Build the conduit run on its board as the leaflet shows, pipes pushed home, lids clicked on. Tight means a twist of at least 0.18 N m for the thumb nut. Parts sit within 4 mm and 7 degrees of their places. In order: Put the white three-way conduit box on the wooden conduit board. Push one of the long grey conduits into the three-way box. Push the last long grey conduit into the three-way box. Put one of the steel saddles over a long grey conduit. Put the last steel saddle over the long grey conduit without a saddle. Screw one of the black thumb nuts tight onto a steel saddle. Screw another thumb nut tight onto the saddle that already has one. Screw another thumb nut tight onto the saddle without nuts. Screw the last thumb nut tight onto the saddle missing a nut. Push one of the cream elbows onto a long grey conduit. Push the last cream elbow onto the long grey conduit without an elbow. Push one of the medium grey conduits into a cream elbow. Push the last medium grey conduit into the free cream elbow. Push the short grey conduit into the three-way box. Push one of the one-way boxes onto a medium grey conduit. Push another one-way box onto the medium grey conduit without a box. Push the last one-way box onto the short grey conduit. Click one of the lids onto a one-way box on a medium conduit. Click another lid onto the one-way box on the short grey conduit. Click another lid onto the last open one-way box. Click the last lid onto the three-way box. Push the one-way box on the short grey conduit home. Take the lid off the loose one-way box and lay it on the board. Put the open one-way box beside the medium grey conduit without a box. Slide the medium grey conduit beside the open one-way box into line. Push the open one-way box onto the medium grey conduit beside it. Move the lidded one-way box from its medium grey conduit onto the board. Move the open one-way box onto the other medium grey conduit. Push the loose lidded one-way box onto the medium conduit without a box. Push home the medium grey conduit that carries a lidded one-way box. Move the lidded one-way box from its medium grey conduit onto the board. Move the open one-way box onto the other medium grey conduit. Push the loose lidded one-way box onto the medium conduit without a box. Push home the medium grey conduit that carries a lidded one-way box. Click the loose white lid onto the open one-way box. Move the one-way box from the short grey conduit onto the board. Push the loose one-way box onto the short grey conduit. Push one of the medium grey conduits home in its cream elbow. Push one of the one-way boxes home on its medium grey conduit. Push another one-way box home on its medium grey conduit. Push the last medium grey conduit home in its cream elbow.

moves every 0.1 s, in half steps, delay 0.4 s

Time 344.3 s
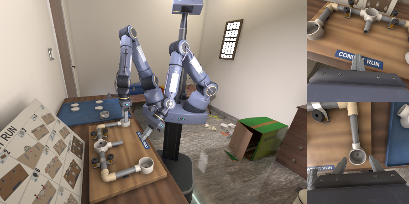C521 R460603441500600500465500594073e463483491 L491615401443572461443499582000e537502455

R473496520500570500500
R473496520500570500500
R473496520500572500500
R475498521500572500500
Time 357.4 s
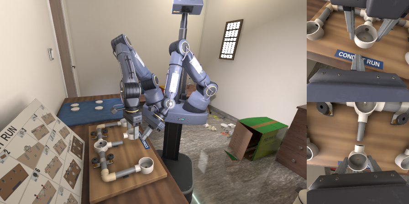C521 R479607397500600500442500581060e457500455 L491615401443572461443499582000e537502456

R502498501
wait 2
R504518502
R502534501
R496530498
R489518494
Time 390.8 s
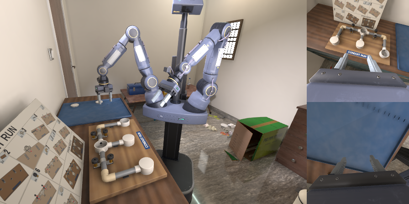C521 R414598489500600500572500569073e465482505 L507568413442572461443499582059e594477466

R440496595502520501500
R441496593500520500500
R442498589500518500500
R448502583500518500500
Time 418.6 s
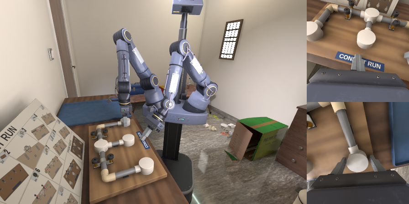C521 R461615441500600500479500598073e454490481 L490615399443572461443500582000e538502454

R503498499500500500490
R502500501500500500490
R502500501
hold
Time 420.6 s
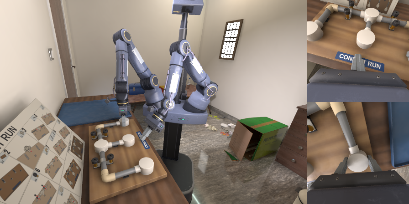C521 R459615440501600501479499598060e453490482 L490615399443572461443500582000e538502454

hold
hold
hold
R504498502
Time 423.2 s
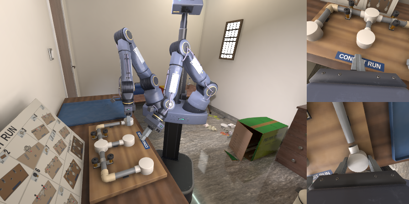C521 R465615443500600500480500598060e455489481 L490615399443572461443500582000e538502454

R489500494
R493498496
hold
R500498500
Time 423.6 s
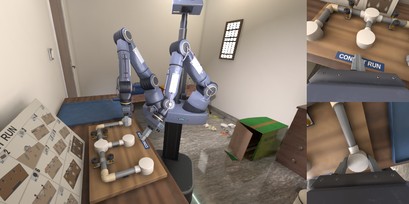C521 R462615441500600500480500598060e454490481 L490615399443572461443500582000e538502454

hold
hold
hold
R517500507
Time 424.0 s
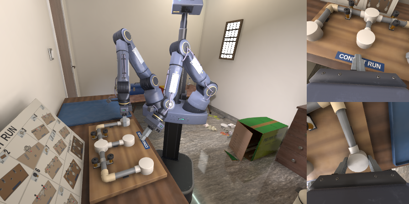C521 R460615440500600500480500598060e454490481 L490615399443572461443500582000e538502454

R527498513
R529492514
R524486511
R517472507
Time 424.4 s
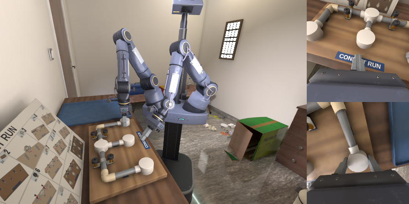C521 R462615441500600500480500598060e454490481 L490615399443572461443500582000e538502454

R512462504
R508466502
R505476503
R504486502
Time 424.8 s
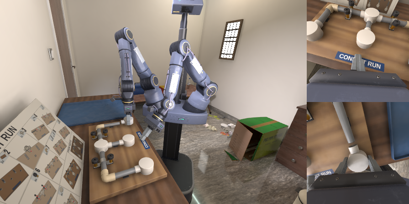C521 R466610443500600500480500598060e457487484 L490615399443572461443500582000e538502454

R503494499
hold
R502498501
R502498501
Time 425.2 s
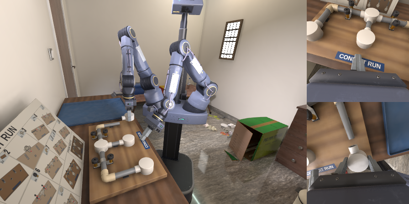C521 R467606443500600500480500598060e459485490 L490615399443572461443500582000e538502454

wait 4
R503500499
hold
hold
hold
R495518497
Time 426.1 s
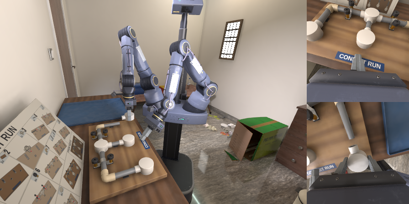C521 R467606443500600500480500598060e459485490 L490615399443572461443500582000e538502454

R489536494
R488540493
R491534495499502502500
R489520494
R485508494
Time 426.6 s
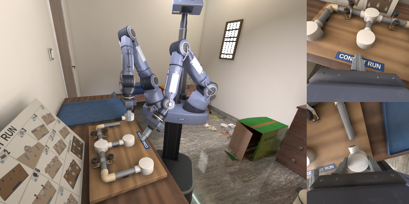C521 R466609443500600500480500598060e457487486 L490615399443572461443500582000e538502454

R485500494
R488500493
R491500495
R496500498
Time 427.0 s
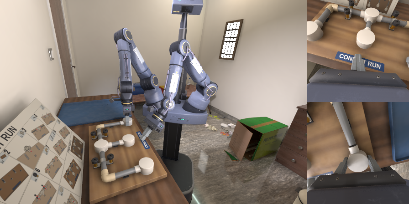C521 R463615441500600500481500598060e455489481 L490615399443572461443500582000e538502454

R500500500
hold
hold
R495500497
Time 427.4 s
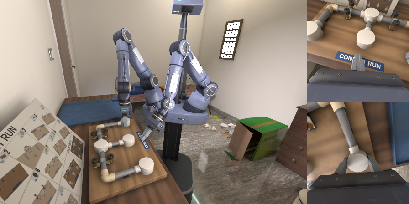C521 R460615440500600500481500598060e454490481 L490615399443572461443500582000e538502454

R488498493
R483498493
R484498491
R483498489
R483498486
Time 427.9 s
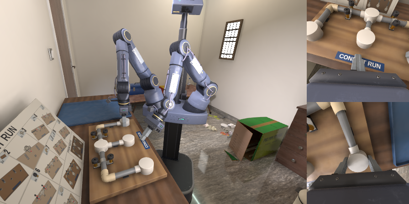C521 R459615440500600500481500598060e453490481 L490615399443572461443500582000e538502454

hold
hold
R491500491
R498500495
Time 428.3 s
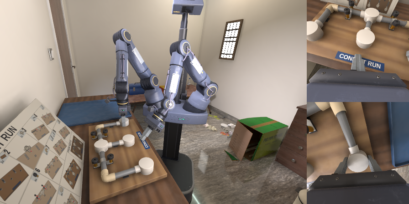C521 R459615440501600501481499598060e453490481 L490615400443572461443500582000e538502454

R505500496
R510498499
R512498502
R510500503
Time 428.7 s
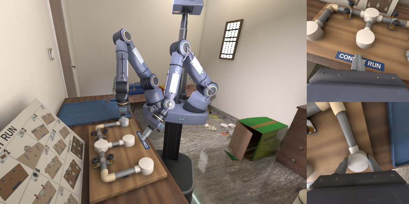C521 R459615440501600501481499598060e453490481 L490615400443572461443500582000e538502454

hold
hold
hold
R505498503
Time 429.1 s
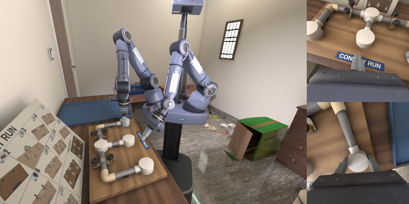C521 R460615440500600500481500598060e454490481 L490615400443572461443500582000e538502454

R507498504
hold
hold
hold
R513498505
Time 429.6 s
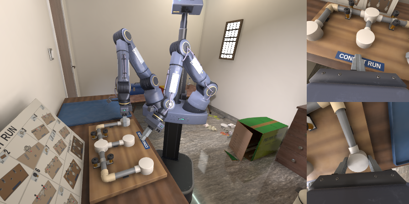C521 R461615441500600500481500598060e454490481 L490615400443572461443500582000e538502454

R526500512
R527500513501498498500
R524500511
R517500507
R511500506
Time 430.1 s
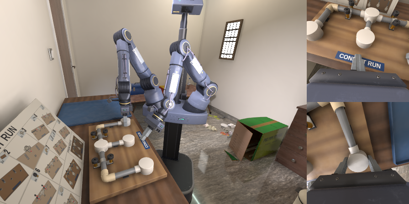C521 R463615442500600500481500598060e455489481 L490615400443572461443500582000e538502454

R505500503
R504500502
hold
hold
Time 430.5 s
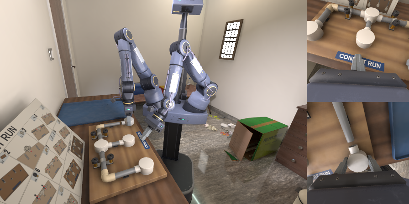C521 R467615443501600500480500598060e456489481 L490615400443572461443500582000e538502454

hold
R503500499500500500510
R503500499500500500507
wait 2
R502482501 L520534509
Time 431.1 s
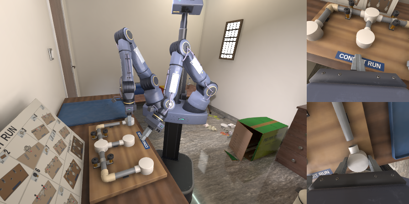C521 R467615443501600500480500598061e456489481 L490615400443572461443500582000e538502454

R502454501 L520536509
R489432494500498500500 L522536510
R468424483500492500500 L522538510
R443436471500486500500
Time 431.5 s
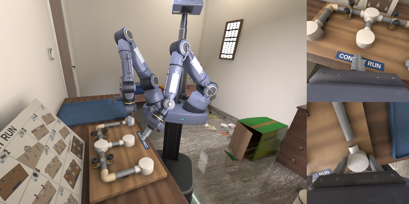C521 R467614443501600501480500598067e456488482 L490615400443572461443500582000e538502454

R423452463500480500500
R417468460500478500466
R423480463501480503500
R442504473501486503500
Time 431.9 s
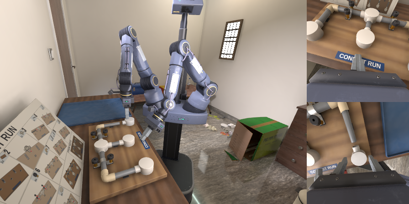C521 R460599440501600500475500597067e461484494 L490615400443572460443500582000e538502454

R469536486499492502500
R488546493
R498536499
R502522501500500500500
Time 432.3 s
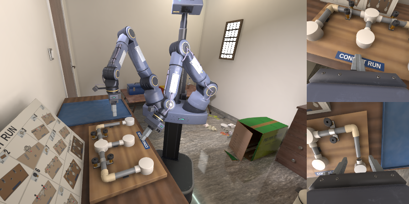C521 R443595433500600501462499592057e457486491 L490615400443572460443500582000e538502454

R502512501
hold
hold
R503500499
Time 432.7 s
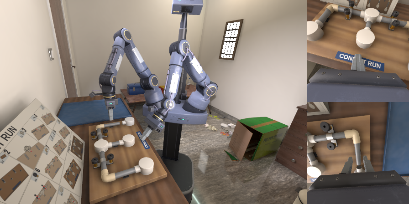C521 R442603432500600500460500592033e453489486 L490615400443572460443499582000e538502454

hold
hold
R502498501
hold
R502510501
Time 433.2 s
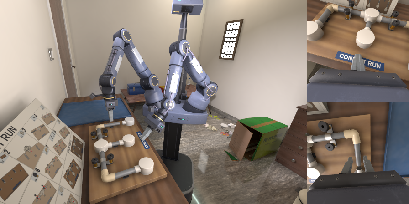C521 R442604432500600500460500592033e452490485 L490615400443572460443500582000e538502454

R500528500
R500540500
R501538498
R503530499
R502518501
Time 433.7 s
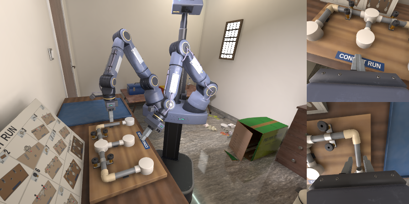C521 R441608432500600500460500592033e451491484 L490615400443572460443500582000e538502454

R502508501
R502504501
R503502499
hold
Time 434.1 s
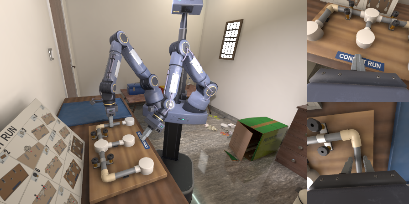C521 R441614432500600500460500592033e449494480 L490615400443572460443499582000e538502454

hold
R502498501499500502467
hold
R502500501500500500500
hold
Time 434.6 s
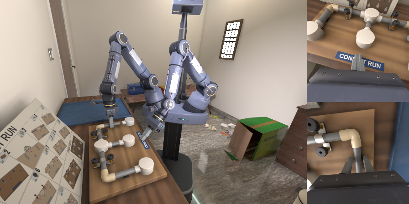C521 R441615432500600500460500592033e448494479 L490615400443572460443499582000e538502454

hold
hold
hold
hold
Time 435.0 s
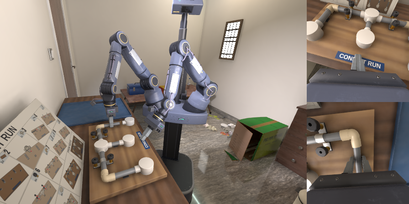C521 R441615432500600500460500592019e448494479 L490615400443572460443499582000e538502454

R506500501
R508500502
R510498503
R509498505
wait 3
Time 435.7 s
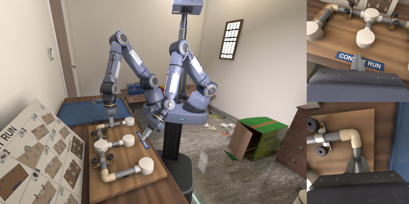C521 R442615432500600500461500592019e449494479 L490615400443572460443500582000e538502454

R504500502
R502500501500500500510
R502500501500500500507
hold
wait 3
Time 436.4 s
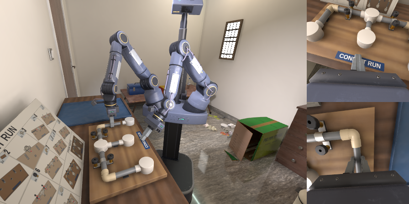C521 R442615432499600499460500592019e449493479 L490615400443572460443499582000e538502454

R501492498
R503468499
R506442501500500500540
R524428511500500500540
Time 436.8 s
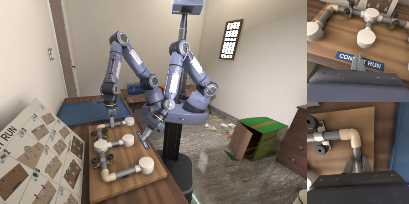C521 R442615432500600500460500592026e449494479 L490615400443572460443499582000e538502454

R548428521500500500540
R573442533500498500540
R587460541503498499540
R584478539503498499537
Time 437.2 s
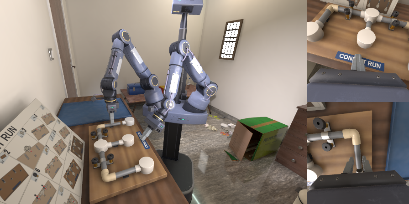C521 R445602434500600499460500592026e454489486 L490615400443572460443500582000e538502454

R570494534
R544522519
R525544509
R510544503
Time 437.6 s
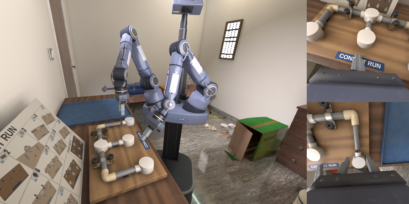C521 R461595441499600500459500591065e463483498 L490615400442572460443500582000e538502454

R504530500
R502516501
R502508501
hold
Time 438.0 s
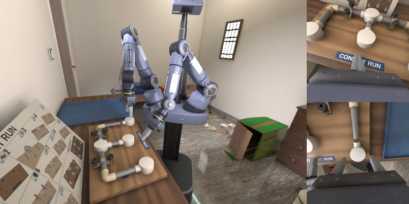C521 R467603443500600500459499591073e461484494 L490615400443572460443500582000e538502454

hold
hold
R503520499
R504538500
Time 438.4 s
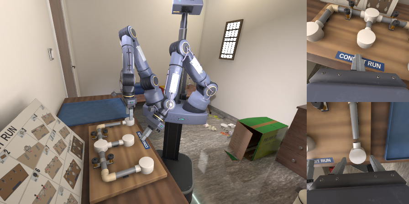C521 R467604443500600500459500591073e460485491 L490615400443572460443500582000e538502454

R504542500
R502536501
R502524501
R503514499
R503506499
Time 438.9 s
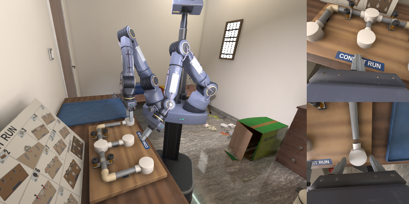C521 R467610443500600501459499591073e457487485 L490615400443572460443500582000e538502454

R501504498
R500500500
hold
hold
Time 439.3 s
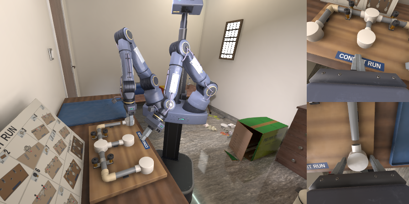C521 R467615443500600501459499591073e455489481 L490615400443572460443500582000e538502454

R503500499500502500460
R503500499500502500460
R502500501500500500460
R502498501
